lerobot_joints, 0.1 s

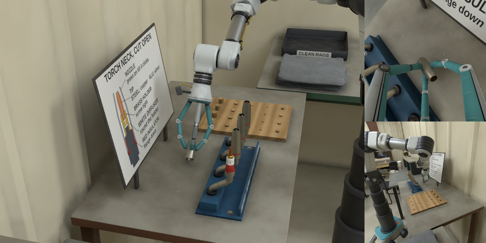R joints 69 69 -103 121 61 -38 164, 511 -220 59, 28 39 -88, -18 -88 -45, 22, tips 0 -14 197, 18 10 198, -17 9 198. Torso joints 447. Base. Camera 831 1052 869, -20 -86 -48, -97 24 -2
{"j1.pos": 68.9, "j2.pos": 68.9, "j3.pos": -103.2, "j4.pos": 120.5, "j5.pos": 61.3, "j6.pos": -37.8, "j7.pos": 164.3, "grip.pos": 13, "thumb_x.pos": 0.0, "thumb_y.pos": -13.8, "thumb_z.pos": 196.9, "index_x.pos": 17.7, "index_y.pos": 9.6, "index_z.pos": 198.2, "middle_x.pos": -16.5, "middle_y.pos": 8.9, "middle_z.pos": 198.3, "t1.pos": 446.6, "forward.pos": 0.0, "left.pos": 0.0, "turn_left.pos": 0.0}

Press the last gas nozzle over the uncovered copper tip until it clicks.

{"j1.pos": 72.2, "j2.pos": 62.6, "j3.pos": -104.5, "j4.pos": 122.0, "j5.pos": 54.7, "j6.pos": -54.3, "j7.pos": 169.7, "grip.pos": 4, "thumb_x.pos": 0.0, "thumb_y.pos": -9.7, "thumb_z.pos": 195.7, "index_x.pos": -4.4, "index_y.pos": 4.6, "index_z.pos": 191.1, "middle_x.pos": 6.5, "middle_y.pos": 3.8, "middle_z.pos": 190.3, "t1.pos": 446.2, "forward.pos": 0.0, "left.pos": 0.0, "turn_left.pos": 0.0}
